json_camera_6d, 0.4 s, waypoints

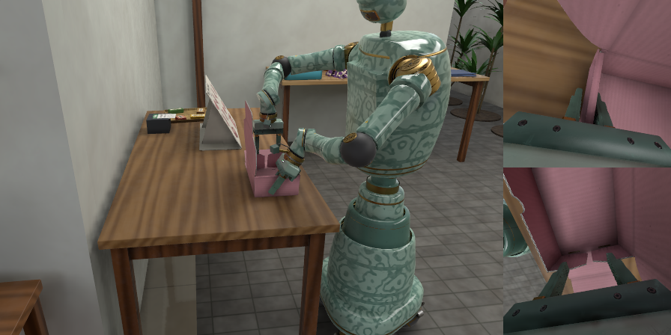R 63 -68 1563, 0 92 39, -99 6 -14, 70. L 70 75 1378, -54 80 27, -12 -39 91, 19. Base. Camera 641, 1 -92 -40
{"right": {"position": [0.063, -0.068, 1.563], "rotation": [0.147, 0.387, -0.910, -0.989, 0.057, -0.136], "gripper": 0.070}, "left": {"position": [0.070, 0.075, 1.378], "rotation": [-0.836, -0.459, -0.301, -0.116, -0.389, 0.914], "gripper": 0.019}, "base": [0.000, 0.000, 0.000]}

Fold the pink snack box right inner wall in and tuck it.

{"right": {"position": [0.063, -0.106, 1.597], "rotation": [-0.167, 0.258, -0.952, -0.974, -0.195, 0.118], "gripper": 0.034}, "left": {"position": [0.070, 0.082, 1.382], "rotation": [-0.835, -0.459, -0.303, -0.115, -0.392, 0.913], "gripper": 0.008}, "base": [0.000, 0.000, 0.000]}
